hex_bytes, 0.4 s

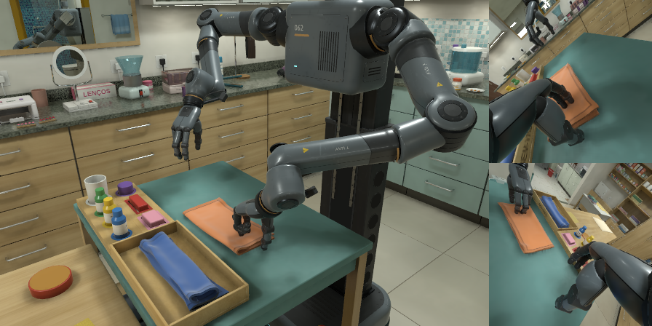R -177 412 1083, -1 100 0, -41 -1 -91, 70, tips 17 3 123, 27 90 124, 6 90 124, -13 40 66. L 12 525 774, -6 100 7, 63 9 -77, 56, tips 17 -10 123, 27 -83 125, 6 -83 125, -13 -40 67. Base. Camera 544, -1 39 92, 100 2 0

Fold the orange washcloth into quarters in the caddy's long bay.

7FF7FF8048008008004558008008008008008008008008008008008007FF7E57D18008008009AF80D7C97F97F884C80780085B807800800800800800800
